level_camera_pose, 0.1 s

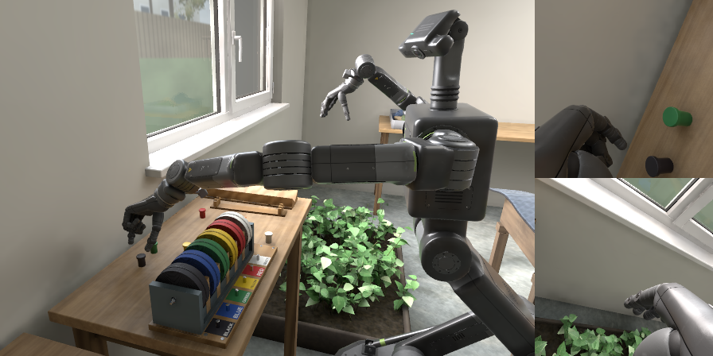R 277 230 1438, 0 100 0, -75 1 66, 96, tips 15 -12 123, 21 106 124, 4 106 125, -13 107 122, -28 104 102. L -327 467 815, -24 89 -38, 85 0 -53, 31, tips 15 -15 124, 15 -79 125, 6 -44 75, -10 -40 66, -22 -39 60. Base. Camera 534, 0 33 94, 100 -1 0
R569557610500600500425501566096t500500500i500500500m500500500r500500500l500500500 L418617454476589462585500447031t500500500i500500500m500500500r500500500l500500500 B500500500

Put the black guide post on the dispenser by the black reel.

R569557610500600500425500566096 L418621454476589462585500447024t500496500i500505500r499500500
